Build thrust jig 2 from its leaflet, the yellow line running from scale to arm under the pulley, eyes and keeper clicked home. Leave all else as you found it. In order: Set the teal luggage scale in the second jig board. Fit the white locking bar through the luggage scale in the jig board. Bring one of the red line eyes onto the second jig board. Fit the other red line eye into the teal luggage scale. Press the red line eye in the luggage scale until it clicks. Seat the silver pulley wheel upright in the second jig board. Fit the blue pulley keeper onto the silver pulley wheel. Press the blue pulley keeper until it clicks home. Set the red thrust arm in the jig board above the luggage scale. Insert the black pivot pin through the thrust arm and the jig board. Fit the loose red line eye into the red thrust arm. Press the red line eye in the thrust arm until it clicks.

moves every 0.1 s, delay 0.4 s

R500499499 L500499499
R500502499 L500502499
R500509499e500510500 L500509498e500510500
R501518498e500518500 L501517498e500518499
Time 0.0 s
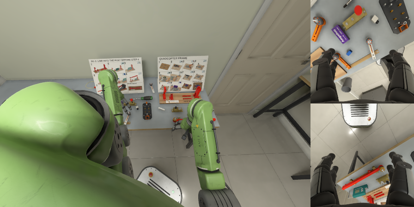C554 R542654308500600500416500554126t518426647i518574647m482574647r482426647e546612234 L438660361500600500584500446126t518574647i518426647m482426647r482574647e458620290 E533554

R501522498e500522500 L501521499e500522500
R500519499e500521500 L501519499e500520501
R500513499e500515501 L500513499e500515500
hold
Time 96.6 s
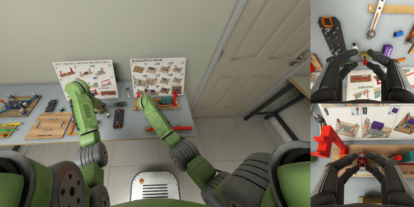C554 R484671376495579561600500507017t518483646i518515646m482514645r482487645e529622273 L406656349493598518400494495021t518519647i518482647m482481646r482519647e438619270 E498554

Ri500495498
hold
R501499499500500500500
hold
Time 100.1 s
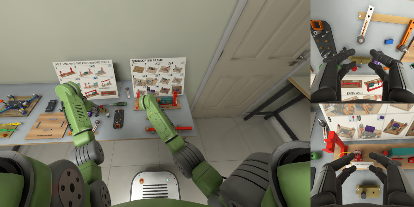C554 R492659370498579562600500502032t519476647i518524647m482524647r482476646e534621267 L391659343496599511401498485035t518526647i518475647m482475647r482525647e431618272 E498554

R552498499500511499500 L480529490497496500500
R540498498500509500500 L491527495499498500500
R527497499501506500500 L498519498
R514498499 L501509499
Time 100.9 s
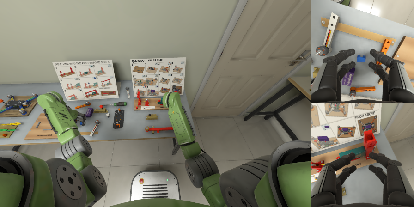C554 R529657370514579560597501477032t519476647i518524647m482524647r482476646e543623260 L370674333501600500404501472035t518526647i518475647m482475647r482525647e420618275 E498554

hold
hold
hold
L502506500
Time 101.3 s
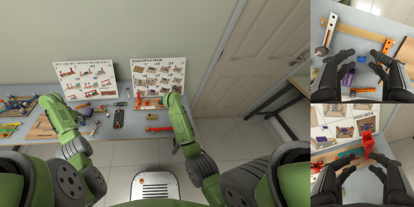C554 R529657370515579560597500476032t519476647i518524647m482524647r482476646e543622260 L370674334500600500404500472035t518526647i518475647m482475647r482525647e420618275 E498554

L502513500
L502515500
L502512500500500501500
L501507499
hold
L501499499500500500500
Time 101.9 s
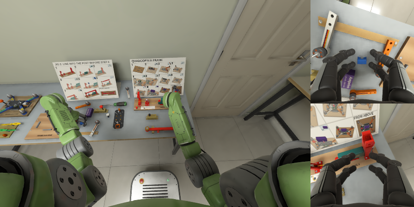C554 R529657370515579560597500476032t519476647i518524647m482524647r482476646e543622260 L370677334500600500404500472035t518526647i518475647m482475647r482525647e420620275 E498554

Lt500497500i500504500m500503500r500497500
Lt500491500i500506500m500508500r500491500
Lt500489500i500506500m500511500r500489500
Lt500494500i500506500m500505500r500495500
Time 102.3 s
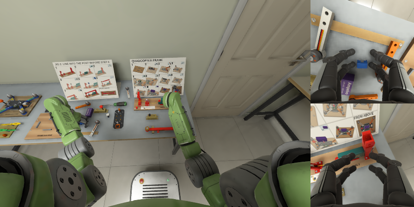C554 R529657370515579560597500476032t519476647i518524647m482524647r482476646e543622260 L370680334500600500404500472035t518526647i518475647m482475647r482525647e420621275 E498554

Lt500496500i500506500m500500499r500500499
Lt500497499i500505498m500506498r500493498
Lt500492497i500511495m500514495r500485495
Lt500487494i500518491m500523491r500477491
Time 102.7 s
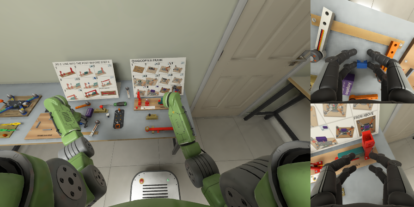C554 R529657370515579560597500476032t519476647i518524647m482524647r482476646e543622260 L370680334500600500404500472019t518516647i518481647m482480647r482520648e420621275 E498554

Lt500487493i500519491m500525489r500474488
Lt500492496i500512495m500524490r500476490
Lt500498499i500504499m500519493r500481493
Lt500505502i500493503m500509498r500491497
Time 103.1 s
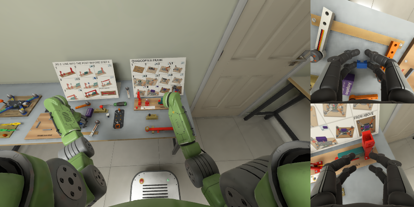C554 R529657370515579560597500476032t519476647i518524647m482524647r482476646e543622260 L370680334500600500404500472006t518511645i518489644m482480647r482518647e420621275 E498554

Lt500507502i500491503m500506498r500494498
Lt500506502m500506498
Lt500499499i500501499m500513495r500487495
Lt500490496i500513494m500522491r500478491
Lt500486494i500520491m500528488r500472488
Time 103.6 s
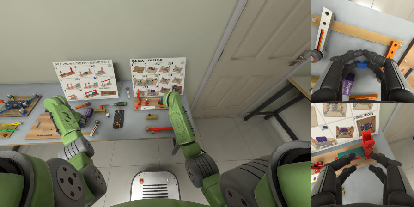C554 R529657370515579560597500476032t519476647i518524647m482524647r482476646e543622260 L370680334500600500404500472000t518508644i518494642m482481647r482518647e420621275 E498554

Li500516493r500472487
L501497499t500496498i500506497m500522491r500478491
L501488499t500504501i500495502m500512496r500488496
L503477500500501500500t500508503i500490504m500506499r500494499
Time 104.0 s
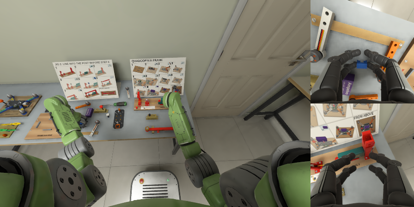C554 R529657370515579560597500476032t519476647i518524647m482524647r482476646e543622260 L370680334500600500404500472002t518509644i518491643m482481646r482518647e420621275 E498554

L509467503500504500500r500494498
L520464508500509500500t500501500i500498500m500511496r500489496
L536468516500517500500t500491496i500511495m500521492r500479491
L550475522500524500500t500485493i500520490m500529487r500472487
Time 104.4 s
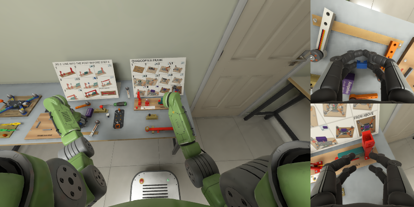C554 R529657370515579560597500476032t519476647i518524647m482524647r482476646e543622260 L370677334500600500404500472000t518509643i518494642m482481646r482518647e420619275 E498554

Re500501501 L557480524500527500500i500516492e522488506
L558482524500529500500t500496498i500507497m500523490r500477490
L555484521500530499500t500503502i500496502m500513496r500487496
L553486519499531499500t500508503i500490504m500506498r500494498
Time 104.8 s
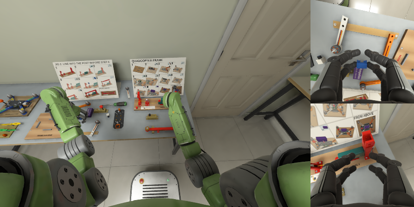C554 R529657370515579560597500476032t519476647i518524647m482524647r482476646e543622260 L378665338499600500401499485005t518511644i518490643m482480647r482518647e424616276 E498554

L550486518499531499500
L550486517499531499500t500502500i500497501m500511496r500489496
L552487518499531499500t500492496i500511495m500520492r500479492
L554487519499529499500t500485493i500520490m500528487r500472487
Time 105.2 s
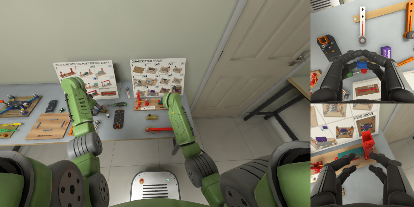C554 R529658370515579560597500476032t519476647i518524647m482524647r482476646e543624260 L404658349499600500405499532000t518508643i518494642m482481647r482518647e434611279 E498554

L556486521500527499500t500488495m500528488
L558486523500524499500i500511495
L559487524501520499500t500500501i500501500m500518494r500482493
L558487525502518499500t500507503i500491504m500507498r500492498
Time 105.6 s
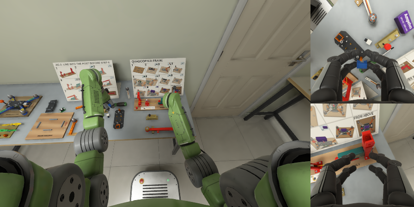C554 R529658370515579560597500476032t519476647i518524647m482524647r482476646e543624260 L426653357499600498429501570000t518509643i518493642m482481646r482518647e442606284 E498554

L555488524502517499500t500508503i500490504m500506499r500494499
L553490523502517499500r500494498
L547493521502518500500t500496498i500505498m500516494r500484494
L541499519501519500500t500488494i500517492m500525489r500475489
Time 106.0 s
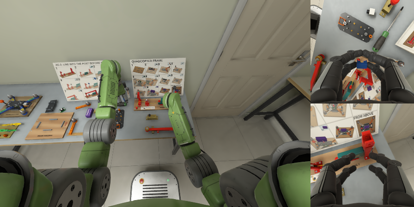C554 R529658370515579560597500476032t519476647i518524647m482524647r482476646e543624260 L450648367499600498456501590000t518507643i518494642m482481647r482518647e451600293 E498554

L531511515501516499500t500486493i500520490m500529487r500472487
L521524510501512499500t500491496i500514493
L510535505t500496499i500506497m500523491r500477490
L502538501t500503502i500496502m500513496r500487496
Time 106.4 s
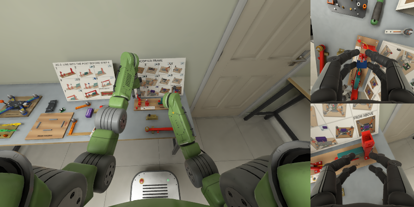C554 R528658370515579560597500476032t519476647i518524647m482524647r482476646e542624260 L471644376499600500481500598006t518511644i518489644m482480647r482518647e460594302 E498554

L498533499t500508503i500489504m500506498r500494498
L497524498m500506498
L498512499t500502500i500498501m500511496r500489496
L499504499t500492497i500511495m500521492r500479492
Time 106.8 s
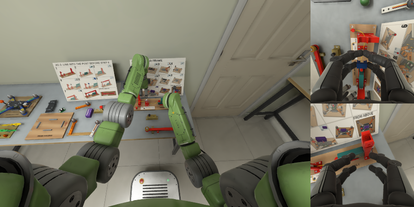C554 R528658370515579560597500476032t519476647i518524647m482524647r482476646e542624260 L479653380499600500495500600000t518507642i518495641m482481646r482518647e463597305 E498554

Lt500485493i500520490m500528487r500472487
Lt500488495
Li500511494
Lt500499500i500501500m500518494r500482493
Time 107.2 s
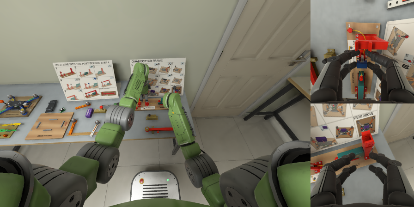C554 R529658370515579560597500476032t519476647i518524647m482524647r482476646e543624260 L479664380500600500495500600011t518514645i518486645m482480647r482519647e463602304 E498554

Lt500507503i500491504m500507498r500492498
Lt500508503i500489504m500506499r500494498
Li500491503
Lt500496498i500505498m500516494r500484494
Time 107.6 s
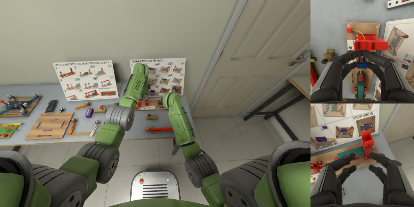C554 R528658370515579560597500476032t519476647i518524647m482524647r482476646e542624260 L479664381500600501495499600000t518507642i518495641m482481646r482518647e463602304 E498554

Lt500487494i500517492m500526489r500475489
Lt500486493i500520490m500529487r500472487
L499499498t500491496i500514493
Lt500497499i500506498m500523491r500477491
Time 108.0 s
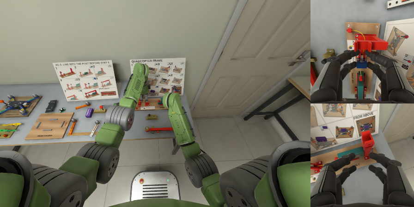C554 R528658370515579560597500476032t519476647i518524647m482524647r482476646e542624260 L479664381500600501495499600012t518514645i518486645m482480647r482518647e463602304 E498554

Lt500503502i500496503m500513496r500487496
Lt500508503i500490504m500506498r500494498
hold
Lt500502500i500498500m500511496r500489496
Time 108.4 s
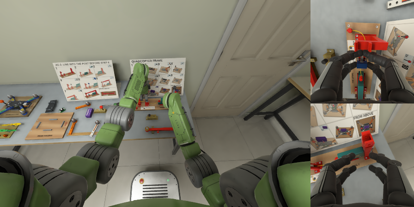C554 R528658370515579560597500476032t519476647i518524647m482524647r482476646e542624260 L478664380500600501495499600000t518506642i518495641m482481646r482518647e463602304 E498554

L499500499500501498500t500492496i500511495m500520492r500479491
L498502498501501496500t500486494i500520491m500528488r500472487
L498503498501501496500t500488495m500528488
L499503499i500511495
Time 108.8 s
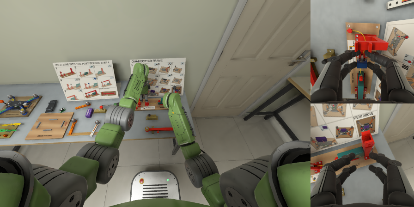C554 R529658370515579560597500476032t519476647i518524647m482524647r482476646e542624260 L478664380500600501495499600010t518514645i518487645m482480647r482519647e463602304 E498554

L500503499t500499500i500501500m500518494r500482494
L500504499t500507503i500491504m500507498r500492498
L500504499t500508503i500489504m500506499r500494499
L500503499i500491503m500506498
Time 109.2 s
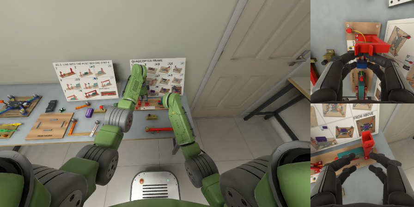C554 R529658370515579560597500476032t519476647i518524647m482524647r482476646e543624260 L478665380504600501496499600000t518507642i518496641m482481646r482518646e461604303 E498554

L500503498t500496498i500505497m500516494r500484494
Lt500487494i500517492m500525489r500474489
Lt500485493i500520490m500528487r500472486
Lt500491496i500513494m500527488r500472487
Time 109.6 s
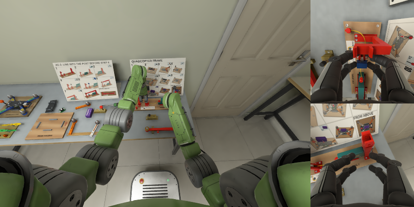C554 R528658370515579560597500476032t519476647i518524647m482524647r482476646e542624260 L478667380504600501496499600011t518514645i518487645m482480647r482519647e461605303 E498554

Lt500496498i500507497m500523490r500476489
Lt500499499i500503498m500520492r500479491
Lt500507502i500493502m500510497r500490496
Lt500515504i500483505m500499500r500502500
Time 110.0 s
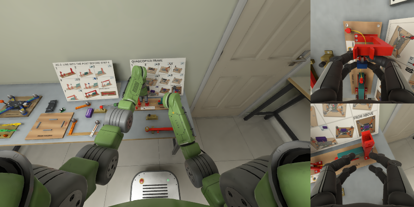C554 R529658370515579560597500476032t519476647i518524647m482524647r482476646e543624260 L478667380504600501496499600000t518506642i518495641m482482646r482518647e461605303 E498554

Lt500517504i500481505m500495500r500505500
Lt500512502m500495500r500505500
Lt500505501m500495500r500504500
Lm500498500r500502500
Lr500500499
Lt500499500m500501500r500499500
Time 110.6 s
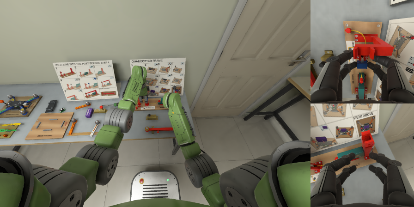C554 R529658370515579560597500476032t519476647i518524647m482524647r482476646e542624260 L478667380504600501496499600026t518522646i518480646m482479646r482522647e461605303 E498554

Li500501500
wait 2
L500494499500500501500
L500489499499500502500
L500487499499500503500
L500489499499500503500
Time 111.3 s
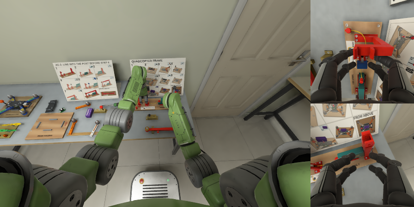C554 R529658370515579560597500476032t519476647i518524647m482524647r482476646e542624260 L478667380504600501496499600032t518524647i518476646m482476646r482524647e461605303 E498554

L500493499
hold
hold
Lt500497500i500502500m500502500r500497500
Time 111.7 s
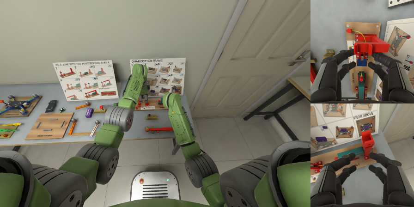C554 R529658370515579560597500476032t519476647i518524647m482524647r482476646e543624260 L478664380502600500496500600031t518524647i518477646m482476646r482523647e462603304 E498554

Lt500495500i500504500m500505500r500495500
Lt500495500r500495500
Lt500495500i500504500m500505500r500495500
Lt500495500i500504500m500505500r500495500
Lt500495500i500504500m500505500r500495500
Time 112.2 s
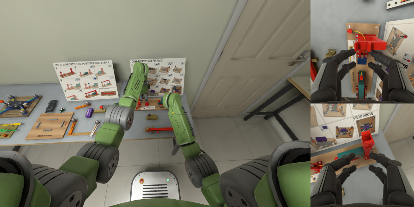C554 R529658370515579560597500476032t519476647i518524647m482524647r482476646e543624260 L478663380500600500496500600030t518523647i518477646m482477646r482523647e463602305 E498554

Lt500495500i500504500m500505500r500495500
Lt500495500i500504500m500505500r500495500
Lt500495500i500504500m500505500r500495500
Lt500495500i500504500m500505500r500494500
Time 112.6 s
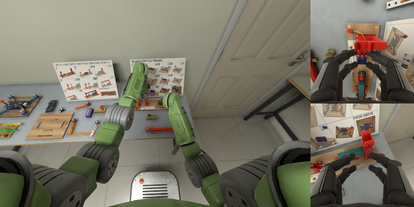C554 R528658370515579560597500476032t519476647i518524647m482524647r482476646e542624260 L478663380500600500496500600018t518516647i518482646m482483647r482516647e463602305 E498554

Lt500495500i500504500m500505500r500494500
Lt500495500i500504500m500505500r500494500
Li500504500m500505500
Li500504500
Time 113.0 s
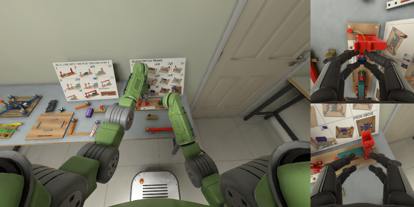C554 R529658370515579560597500476032t519476647i518524647m482524647r482476646e542624260 L478663380500600500496500600007t518510647i518486646m482489647r482511647e463602305 E498554

Li500505500
Li500505500
Lt500495498i500506498m500508497r500492497
Lt500495498i500504498m500507497r500493497
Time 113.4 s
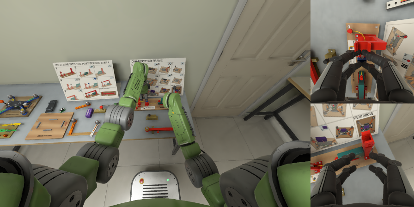C554 R529658370515579560597500476032t519476647i518524647m482524647r482476646e542624260 L478662380500600500496500600000t518505647i518491647m482493648r482506648e463602305 E498554

Lt500496498
L499503498
L499506498
L499509498t500496498i500505497
L499512498
hold
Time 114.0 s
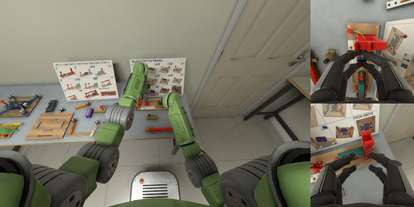C554 R528658370515579560597500476032t519476647i518524647m482524647r482476646e542624260 L478663381500600500496500600000t518504647i518492647m482494647r482506647e462602305 E498554

Li500505498
hold
Lr500495498
R502500500 L499508497t500497499
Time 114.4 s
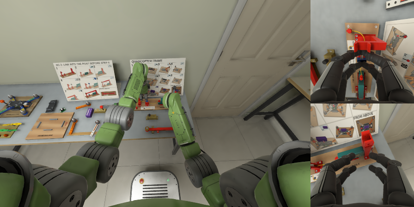C554 R528658370515579560597500476032t519476647i518524647m482524647r482476646e542624261 L478663382501600501496499600000t518504646i518492646m482493647r482506647e462602306 E498554

R510500498498500501500 L499501497m500506498
R522499495495500501500 L500491496i500505498
R536498491491500502500 L505481493
R547497486489500502500 L513476486t500498499i500504499m500505498r500495498
R556497483487501503500 L524487472t500504499i500499499m500498499r500502499
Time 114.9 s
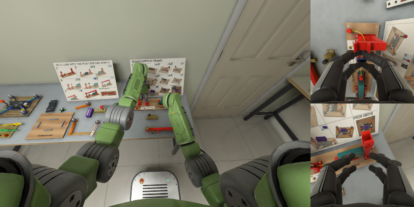C554 R529658370515579560597500476032t519476647i518524647m482524647r482476646e542624261 L478663382501600501496499600000t518504646i518492646m482493646r482506646e462602306 E498554

R560497484486501503500 L533499462t500514500i500490500m500488500r500512500
R561498485486501503500 L538506457t500518500i500485500m500482500r500518500
R560498485486500502500 L539508456i500486501
R556499486486500502500 L539508455t500508500
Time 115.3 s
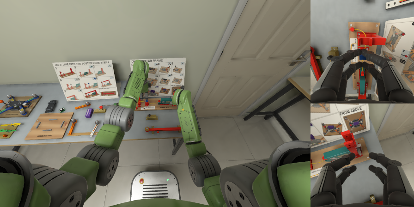C554 R543658366512585551597500477032t519476647i518524647m482524647r482476646e546622259 L480657378500600500496500600000t518504647i518492646m482494647r482506647e463601302 E498554

R549498488488501502500 L539506455
R536498491491501501500 L540504455t500501500i500499500m500499500r500501500
R523498493494500500500 L540503455
R510499496 L539503455500501500500m500501500
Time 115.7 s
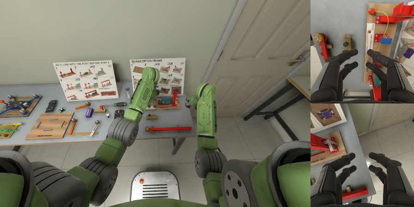C554 R570658359508595530597500476032t519476647i518524647m482524647r482476646e553615267 L497659359500600501496499600028t518522647i518478647m482478647r482522647e469610287 E498554

L537505457t500499500r500499500
L531513463
L523519471
L513521483
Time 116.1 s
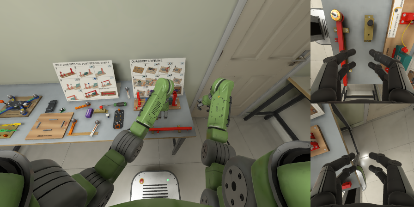C554 R583657355505598520597499476032t519476647i518524647m482524647r482476646e556612271 L512661343500600501496499600031t518524647i518477647m482476647r482524647e472613278 E498554

L504517494
R499499499 L500509499
L499503500
hold
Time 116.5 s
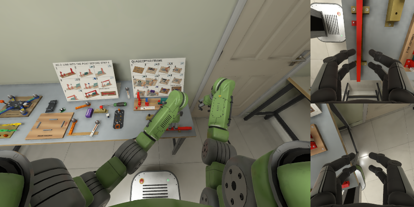C554 R584657355506598519597499476032t519476647i518524647m482524647r482476646e557612272 L526667327499600501497499600030t518523646i518477647m482477647r482523647e476619270 E498554

hold
hold
hold
hold
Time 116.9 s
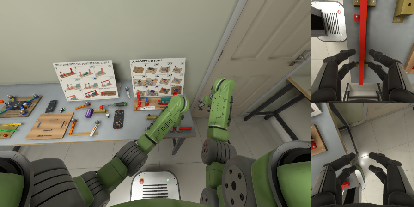C554 R584657355506598519597499476032t519476647i518524647m482524647r482476646e557612271 L527670327500600500497500600030t518523646i518477647m482477647r482523647e476620270 E498554

hold
hold
R498499499
R497499499
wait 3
L496508498
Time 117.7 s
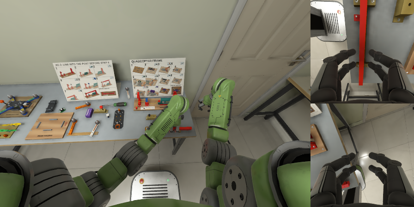C554 R584657355506598519597499476032t519476647i518524647m482524647r482476646e557612271 L527670327500600500497500600030t518523646i518477647m482477647r482523647e476620270 E498554

L494516498499501499500
L495521498
L498518499
L499511499
hold
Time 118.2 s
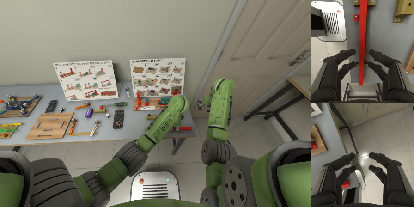C554 R584657355506598519597499476032t519476647i518524647m482524647r482476646e557612271 L527671327500600500497499600030t518523646i518477647m482477647r482523647e475620270 E498554

hold
Lt500497500i500503500m500503500r500497500
Lt500495500i500505500m500505500r500495500
Li500505500r500495500
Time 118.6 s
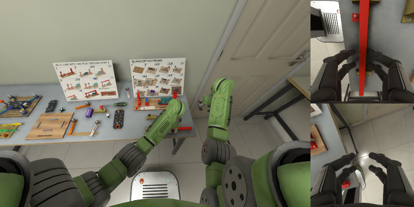C554 R584657355506598519597499476032t519476647i518524647m482524647r482476646e557612271 L526679326500600499498501600030t518523646i518477647m482477647r482523647e474624269 E498554

Lt500495500i500505500m500505500r500495500
Lt500495500i500505500m500505500r500495500
Lt500495500i500505500m500505500r500495500
Lt500498500i500505500m500505500r500495500
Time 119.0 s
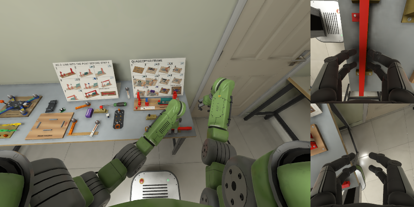C554 R584657355506598519597499476032t519476647i518524647m482524647r482476646e557612271 L526679326501600499498501600022t518518646i518480647m482480647r482519647e474624269 E498554

Lt500501500i500502500m500505500r500495500
Lt500494498i500508497m500508497r500492497
Lt500481491i500526487m500525487r500475487
Lt500470483i500539474m500539474r500460473
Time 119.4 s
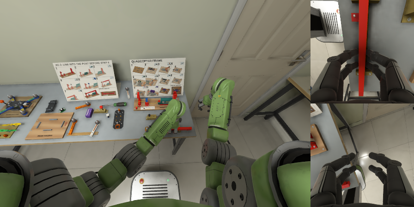C554 R584657355506598519597499476032t519476647i518524647m482524647r482476646e557612271 L526679326501600499498501600014t518514647i518484647m482484647r482515647e474624269 E498554

Lt500468480i500543469m500542469r500457468
Lt500469481i500542470m500542471r500458470
hold
hold
L499489499
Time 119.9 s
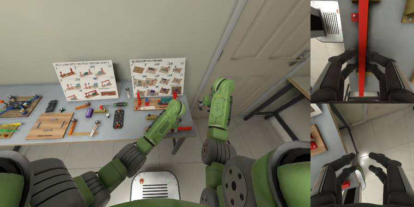C554 R584657355506598519597499476032t519476647i518524647m482524647r482476646e557612271 L525679326501600499498501600009t518512646i518487646m482487646r482512646e474624269 E498554

L499479500
L498470502
L496465507
L490463520
L484466534
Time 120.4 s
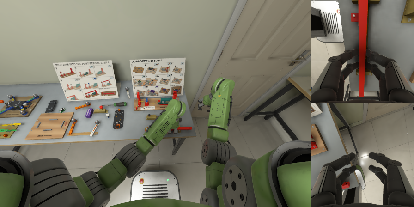C554 R584657355506598519597499476032t519476647i518524647m482524647r482476646e557612271 L525678326501600499498501600009t518512646i518487646m482487646r482512646e474623269 E498554

L479473546500499501500
L476480553
R499499499 L474482555
L474480554
